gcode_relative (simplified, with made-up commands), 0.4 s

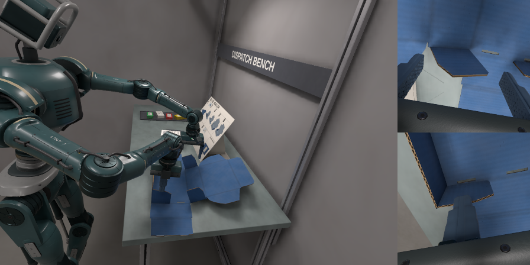R 472 -118 81, -9 -1 -100, 100 0 -9, 0. L 603 128 86, -2 0 -100, -100 1 2, 100. Base. Camera 442 -797 648, 19 89 -41, 98 -14 14

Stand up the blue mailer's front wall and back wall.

T2 G91 G1 X-0.4 Y0.5 Z-5.2 A-0.1 B0.3 C-0.1 S99.6
